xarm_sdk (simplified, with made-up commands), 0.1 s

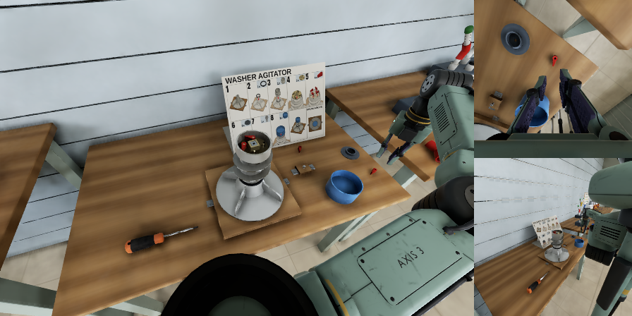R 698 -483 113, -1 1 -100, -59 -81 0, 24. Base. Head 2 49. Camera 234 2 608, 66 2 -75, 3 -100 0
arm.set_servo_cartesian([698.5, -482.7, 112.6, -179.8, 0.5, -36.2])
arm.set_gripper_position(171)
base.move(0.0, 0.0, 0.0)
head.move(1.8, 48.7)

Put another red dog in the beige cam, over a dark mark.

arm.set_servo_cartesian([701.1, -489.0, 88.0, -180.0, 0.3, -37.0])
base.move(0.1, -0.1, 0.0)
